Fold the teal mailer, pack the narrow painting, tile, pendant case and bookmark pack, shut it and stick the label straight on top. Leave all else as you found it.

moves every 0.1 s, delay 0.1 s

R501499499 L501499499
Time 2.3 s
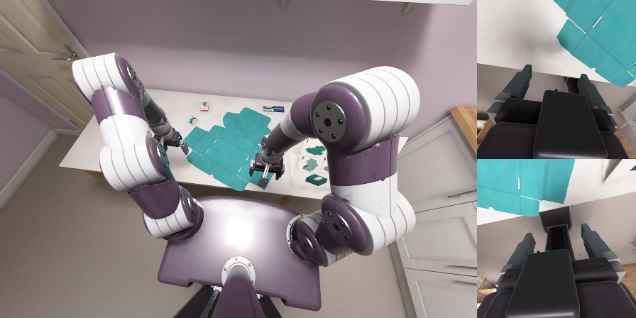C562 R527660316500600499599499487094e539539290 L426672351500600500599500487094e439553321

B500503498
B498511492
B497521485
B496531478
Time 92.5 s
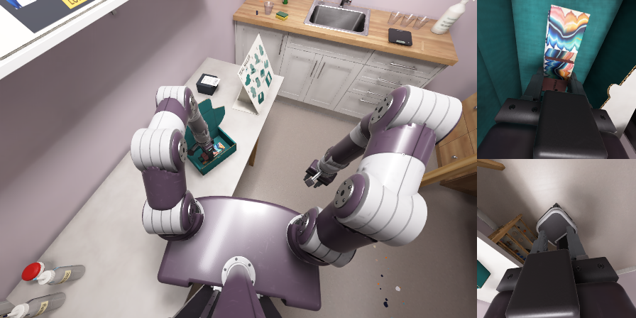C562 R581679317500600500576500435040e573554300 L457705365501600499567499425048e458584338

hold
hold
hold
L500502498500500500516
hold
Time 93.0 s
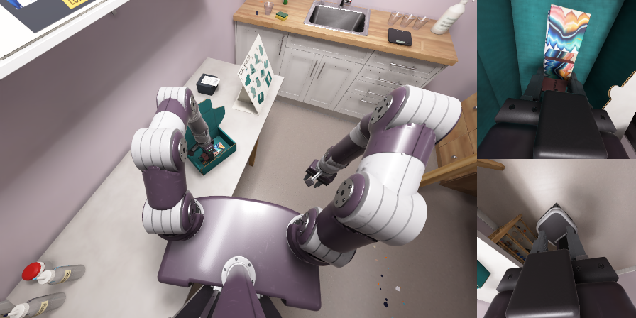C562 R581679317500600500576500435040e573554301 L457705366501600500567500425048e458584338

hold
hold
L500484499
L501458498
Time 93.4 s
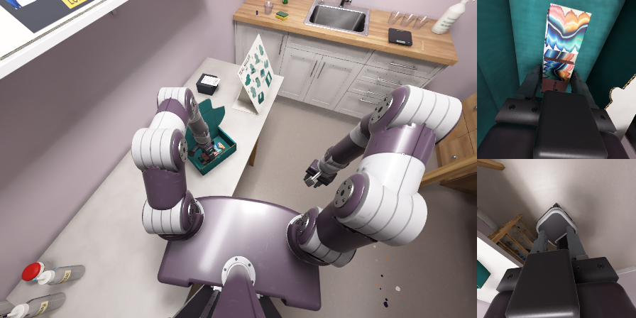C563 R581679317500600500576500435040e573554300 L457706365501600500567500425064e458584338

L502441495500498499500
L502436493502493497500
L501436492503490495500
L500436491504489495500
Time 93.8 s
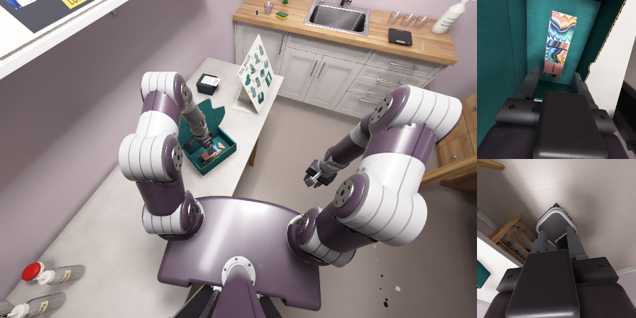C562 R581679317500600499576500435040e573554300 L458683364503600503570500429064e457565329

L500437490504489496500
L500437490504488496500
L500437490504488496500
L498436490504489496500
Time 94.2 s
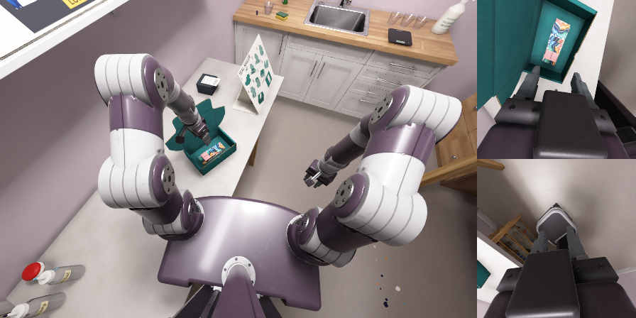C562 R581679317500600499576500435040e573554300 L458656360508599512582500442064e456545309

L489440493504489496500
L474448499505489497500
L458462506505489497500
L445479513505488497500
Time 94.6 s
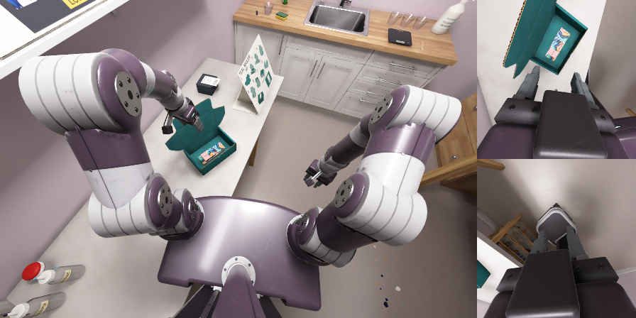C562 R581679317500600500576500435040e573554301 L453630358510597521590500457064e455535290

L453491512504491498500
L477497505
L494499500500499501500
hold
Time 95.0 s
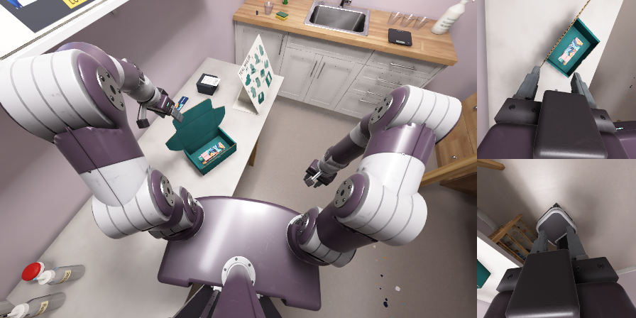C562 R581679317500600500576500435040e573554300 L436624362511595528595498468064e451535290

hold
hold
hold
hold
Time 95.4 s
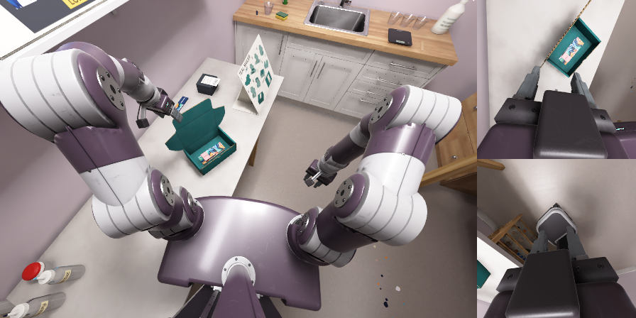C562 R581679317500600500576500435040e573554301 L435624362510595528595499468064e451535290

hold
hold
L500499498 B502500500
B507498500
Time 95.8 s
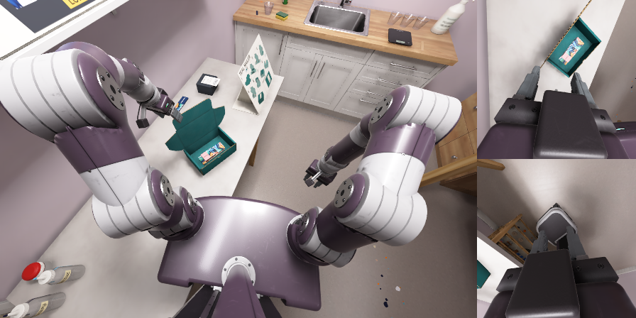C562 R581679317500600500576500435040e573554301 L435624362510595528595499468064e451535290

B515496500
B523495500
B531493500
B537492500
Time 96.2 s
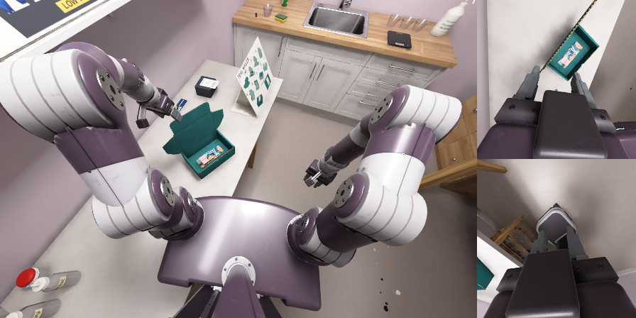C562 R581679318500600500576500435040e573554300 L436624362510595528595499468064e451535290

B543490500
B550489500
B555488500
B558487500
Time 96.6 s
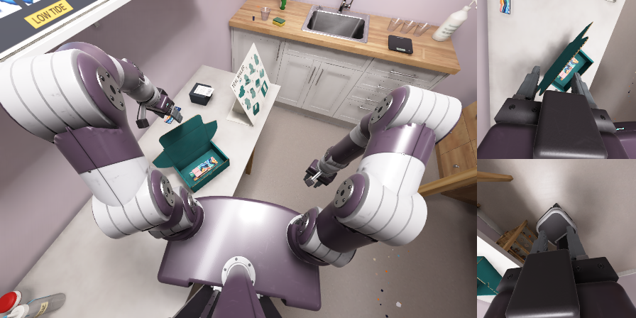C562 R581679317500600500576500435040e572554298 L435624362510595528595499468064e450535288

B562486500
B564485500
B565485500
B566485499
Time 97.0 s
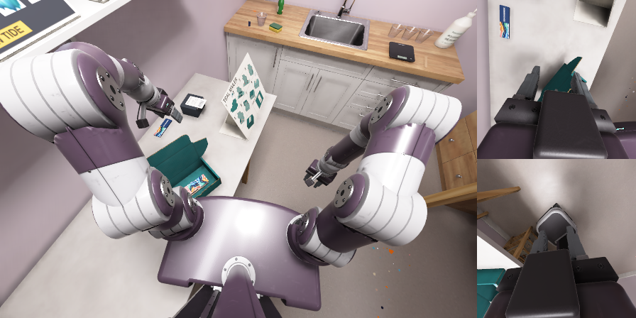C562 R581679317500600500576500435040e572554297 L435624362510595528595499468064e450535286

B565485499
B564485500
B561486500
B558487500
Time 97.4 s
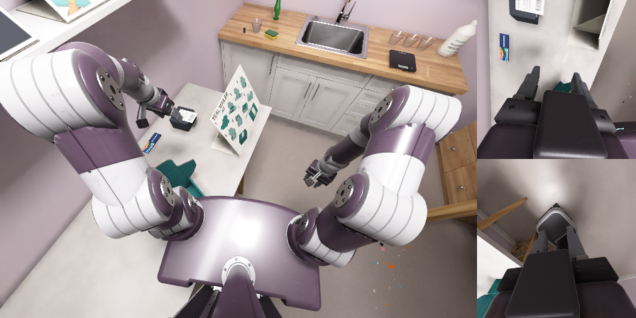C563 R581679317500600499576500435040e572554297 L435624362510596528595499468064e450535286

B554488500
B548489500
B542491500
B536492500
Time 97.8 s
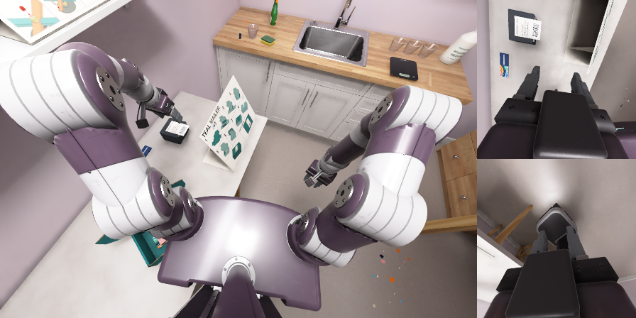C563 R580679316500600499576500435040e572554297 L435624361510596528595499468064e450534286

B529494500
B521495500
B513497500
hold
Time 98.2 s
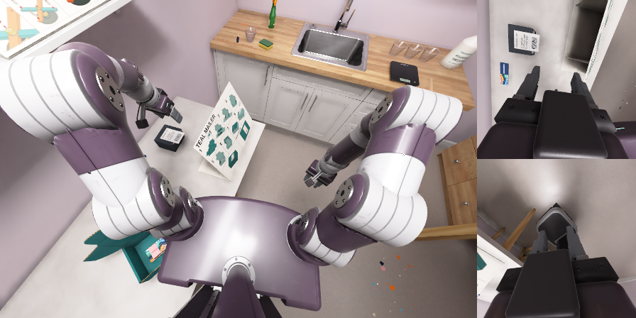C563 R580679316500600499576500435040e572554298 L435624361510596528595499468064e451534288

hold
hold
hold
hold
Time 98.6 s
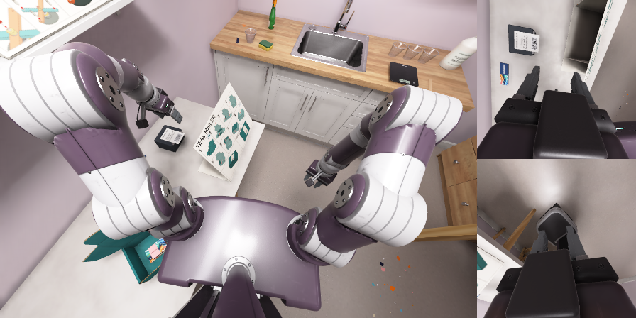C562 R581679317500600500576500435040e573554301 L435624362510595528595499468064e451534290

hold
hold
hold
hold
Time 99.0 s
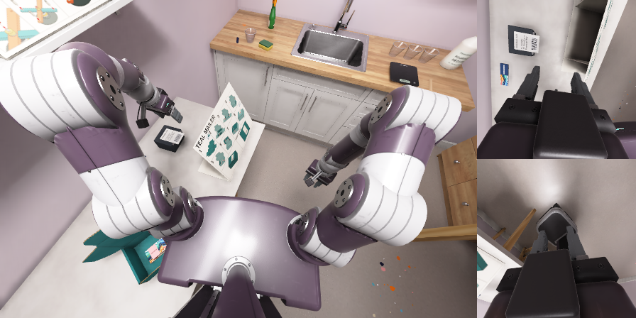C562 R581679317500600499576500435040e573554300 L435624362510596528595499468064e451535290

L480517492500500500513
L461535486
L454541484
L453541483
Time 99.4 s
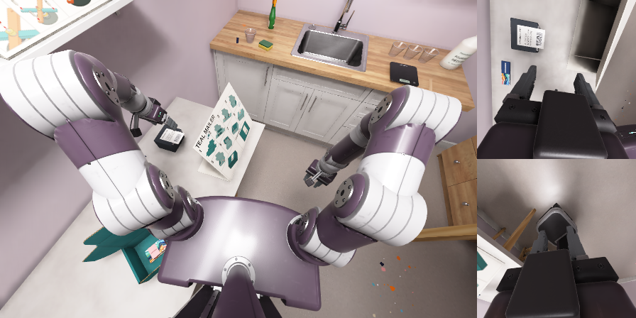C562 R581679317500600500576500435040e573554301 L425634358511595528595499468077e447537293

L453540483
L454539482
L453538482
L451536482
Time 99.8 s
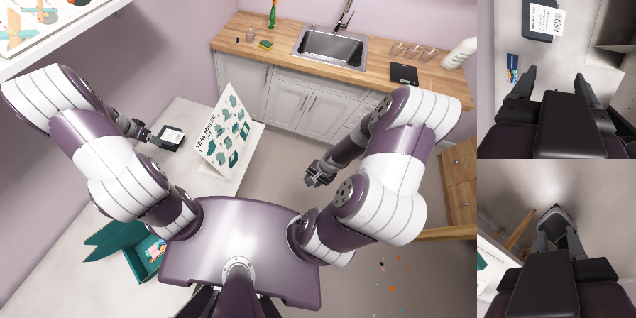C562 R581679317500600500576500435040e573554300 L405652351511595528595498468077e433546299

L450534481
L449532481
L448532480
L448531480
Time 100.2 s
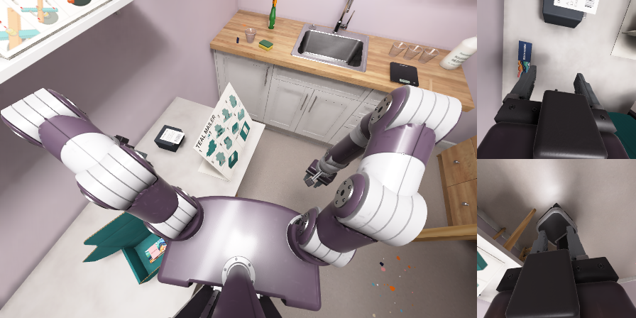C562 R581679317500600500576500435040e573554300 L382667343512595528595498468077e416558301

L448530481
L448530481
L448531481
L452529482
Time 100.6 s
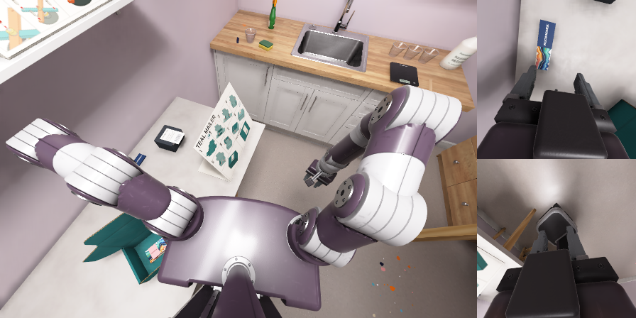C562 R581679317500600500576500435040e573554301 L360681335512595528595498468077e400575299

L471517488
L491505495
hold
hold
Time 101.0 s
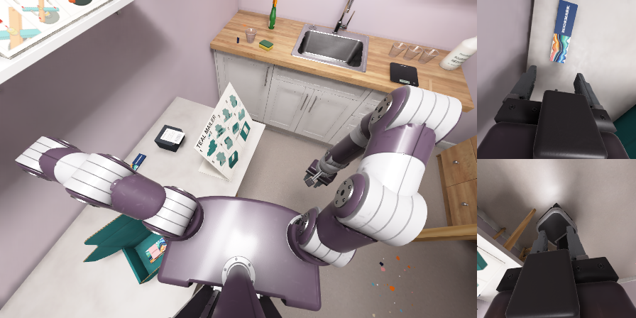C562 R581679317500600500576500435040e574554301 L350688331511595528595499468077e392587296

hold
hold
L505505513500501500500
L512511525
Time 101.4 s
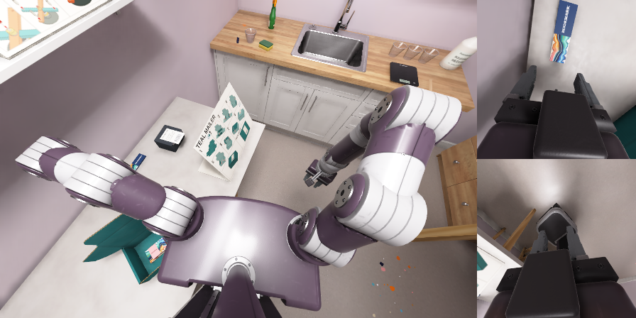C562 R581679317500600500576500435040e573554301 L349688331510595528595499468077e392587296

L514514530500502500500
L514514529
L513516527500501501500
L511519525501501501500
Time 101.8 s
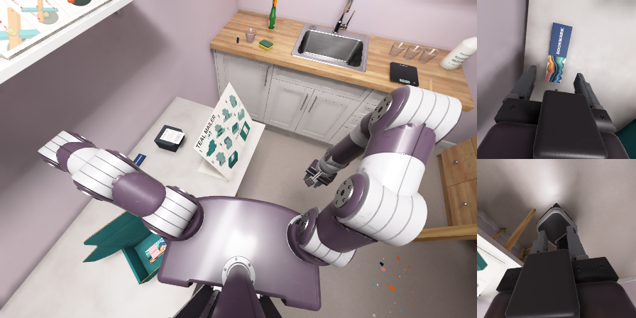C562 R581679317500600500576500435040e573554300 L355695344511596527594499466077e393592304

L509524520501501500500
L507527514
L504522507
L502514501
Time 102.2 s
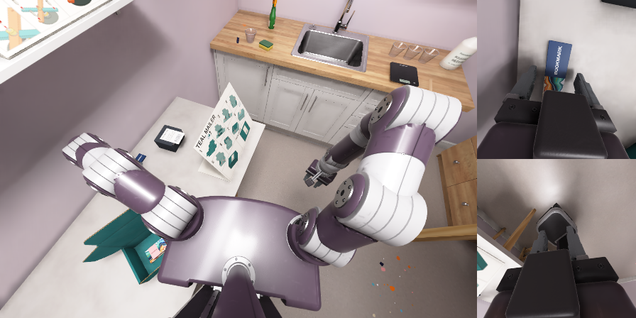C562 R581679317500600500576500435040e573554300 L358706353512596527593498464077e395602310

L501505499
hold
hold
hold
hold
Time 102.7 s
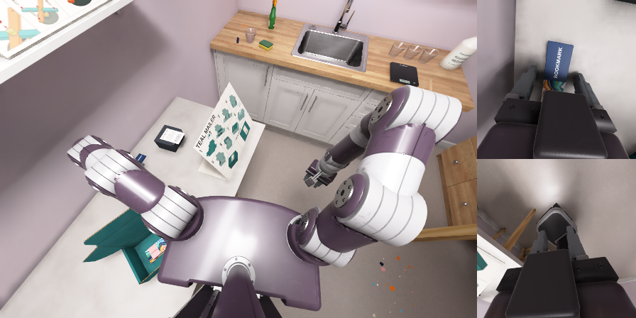C562 R581679317500600500576500435040e573554300 L358708353511595527593499465077e395606311

hold
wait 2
L502499499500500500460
L501499499500500500460
L501498499500500500464
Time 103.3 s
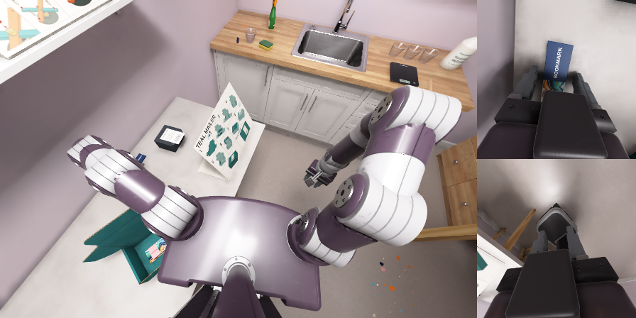C562 R581679317500600500576500435040e573554300 L359709353511595527594499465056e395606311

hold
hold
hold
L501485499500500500490
L500460499
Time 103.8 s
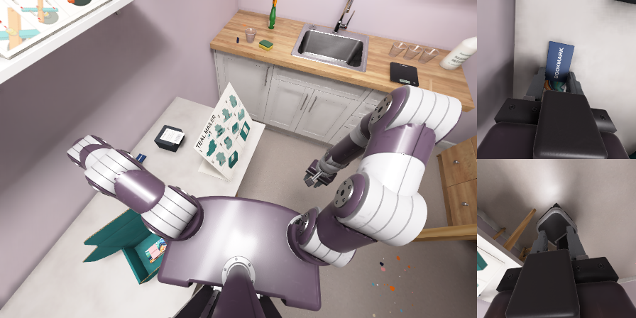C562 R581679317500600500576500435040e573554300 L359708353512595527594499465043e395606311

L506444500
L518441501
L531449502
L545462503
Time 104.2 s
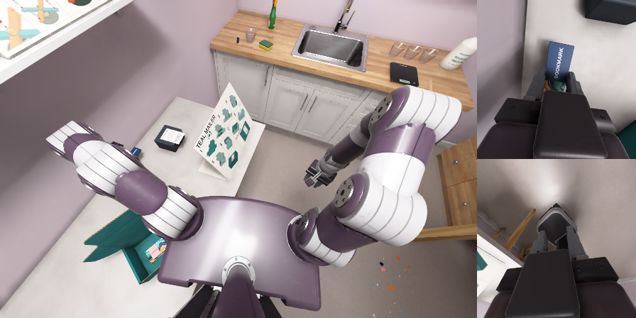C562 R581679317500600500576500435040e574554300 L362688353510595528594500465043e399586310

L553470505
L556473505
L556471505
L553467504
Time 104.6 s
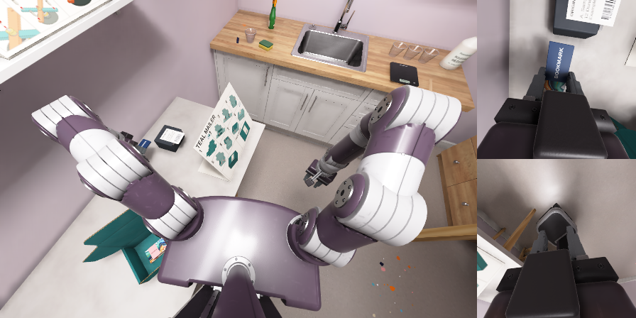C562 R581679317500600499576500435040e573554300 L383674356510596528594500465043e413568310

L550462503
L546458503
L544455503
L542454503
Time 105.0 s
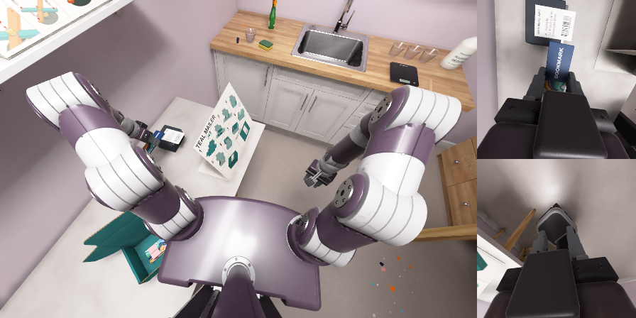C562 R581679317500600499576500435040e573554300 L404658358510596528594500465043e429552306

L542454503
L542455503
L542454503
L542454503
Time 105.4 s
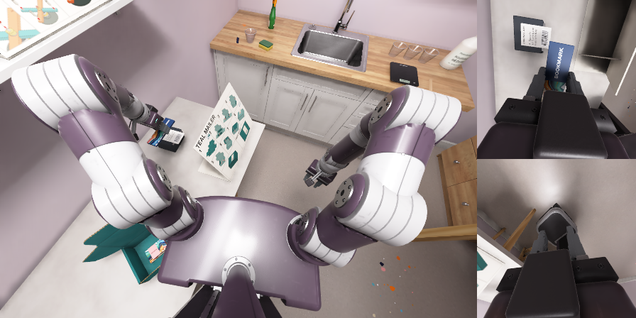C562 R581679317500600499576500435040e573554301 L423638360510596528594500465043e443540297

L533464502
L516483501
L503496500
hold
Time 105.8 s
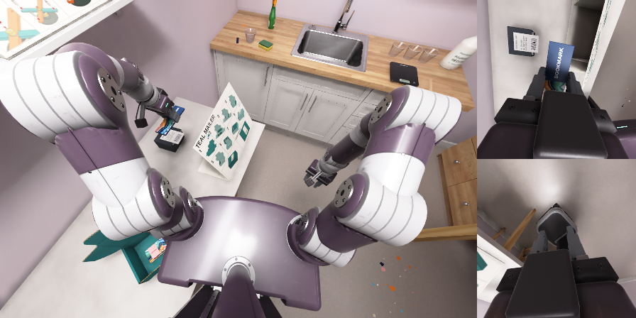C562 R580679317500600500576500435040e572554301 L436624362511596527594499465043e451535290

hold
hold
hold
B496501505
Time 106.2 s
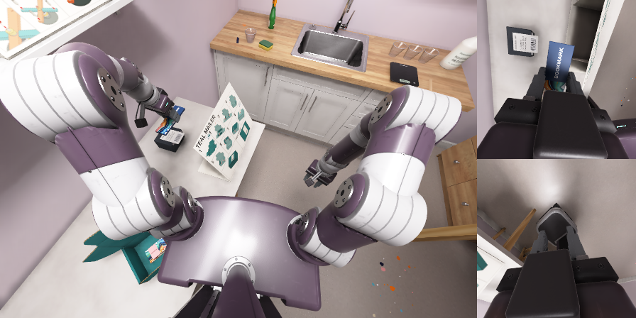C562 R581679317500600500576500435040e573554300 L436624362512596527593499465043e451535290

B490503515
L499499497501500500500 B482505525
B475507535
B469509545
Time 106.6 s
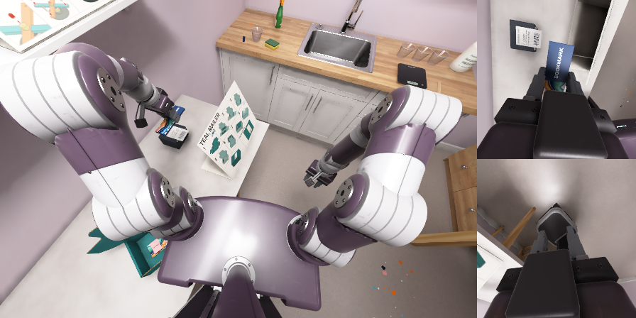C563 R580679316500600499576500435040e572554299 L435624361511596527593499465043e450535288

B463511553
L499499499 B457511560
B453512566
B450513571
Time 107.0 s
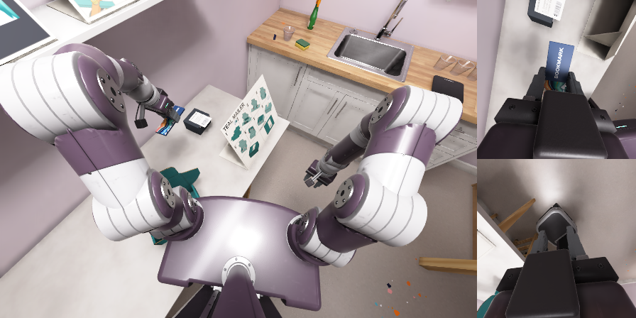C563 R581679316500600499576500435040e573554299 L436624361512595527593499465043e451535289

B447513574
B445513577
B445514578
B446514576
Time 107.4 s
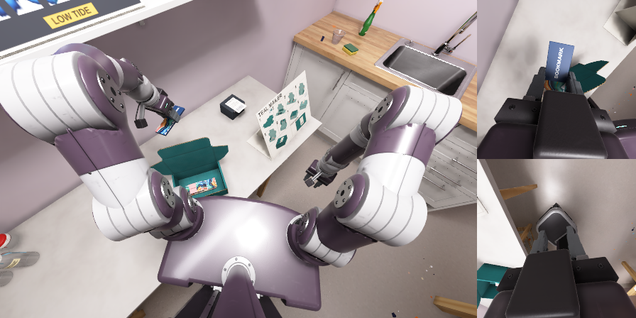C563 R581679317500600499576500435040e573554300 L436624361512595528593499465043e451535289

B447513574
B450512571
L502499499500500501500 B454511565
B458511559
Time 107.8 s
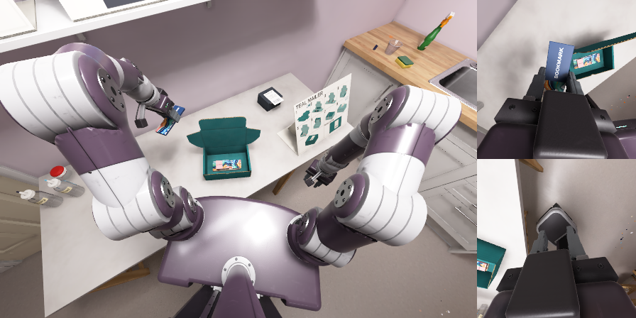C562 R581679317500600500576500435040e574554301 L436624362512595528593499464043e452535290

B463510552
L501499500 B470508543
B476507534
B483505524
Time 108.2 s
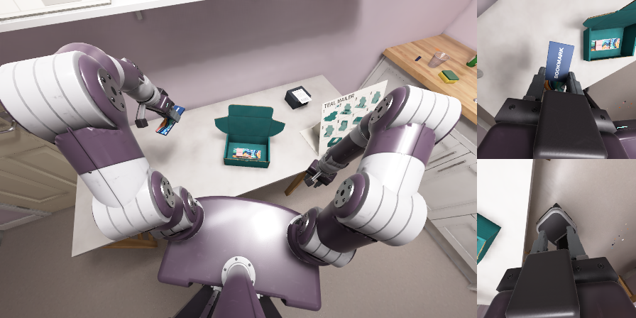C562 R581679317500600500576500435040e574554301 L436624362511595528593499465043e452535291

B491503514
hold
hold
hold
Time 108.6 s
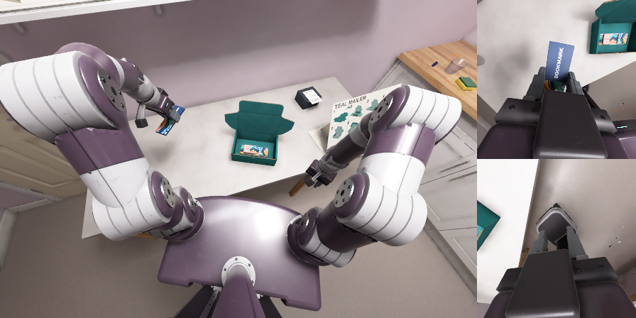C562 R581679317500600500576500435040e573554301 L436624362511595528593499465043e452535291

hold
hold
L522516494500513500500
L546533491500525500500e505504511
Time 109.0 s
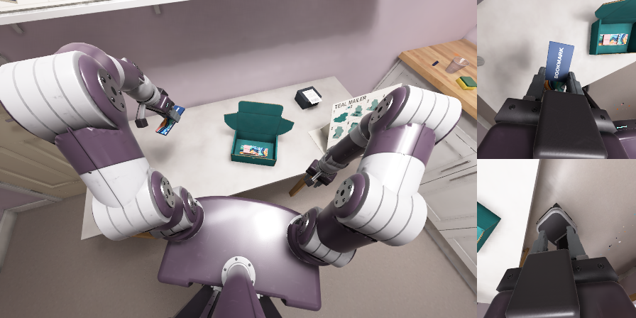C562 R581679317500600500576500435040e573554300 L436624362511596527593500464043e451535290

L554538491500529500500e507507515
L554538490500530499500e508511519
L554539490500530498500e510513523
L553538491501530499500
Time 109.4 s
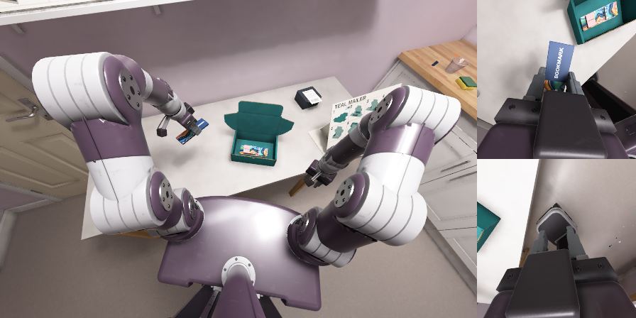C562 R581679317500600500576500435040e573554300 L457640358520596520571500430043e454538297

L553538494501530499500
L552537500500529499500
L552537507500529499500
L551536513501530498500
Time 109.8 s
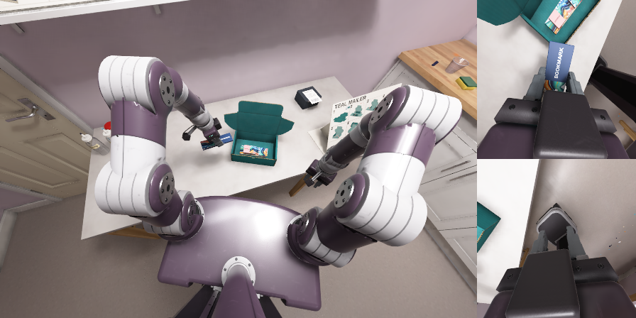C562 R581679317500600500576500435040e573554301 L481658357527596508533499405043e462548311

L550535517501529498500
L549535518501526499500
L550535520501516499500
L546533519
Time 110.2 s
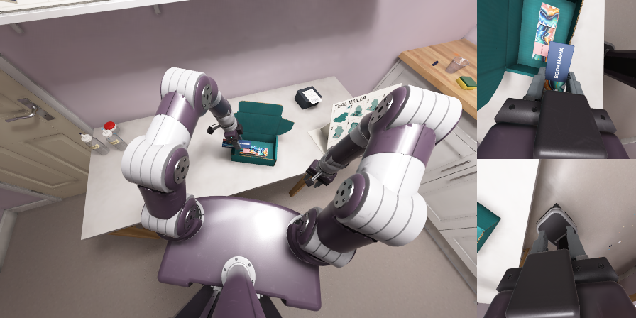C562 R581679317500600500576500435040e573554300 L503674365528596495489498401043e474565326

L528520511
L509505504
hold
hold
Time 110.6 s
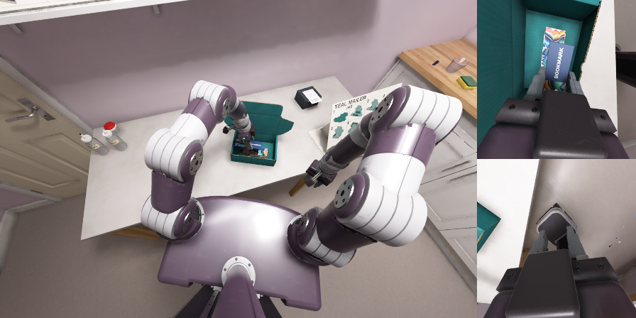C563 R580679317500600500576500436040e572554300 L515684370529596495485499401043e482576331

hold
hold
hold
L499500500
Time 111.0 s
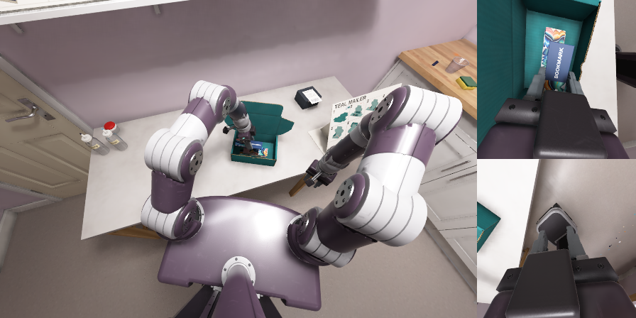C562 R581679317500600500576500435040e573554300 L515684371529596495485499401043e482576332

hold
hold
hold
L508512502
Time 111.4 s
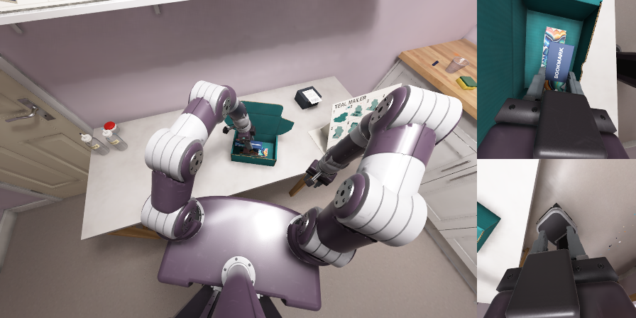C562 R581679317500600500576500435040e573554300 L515684371529596495485499401043e482576332

L515525505
L512532505
L505532503
L501523500
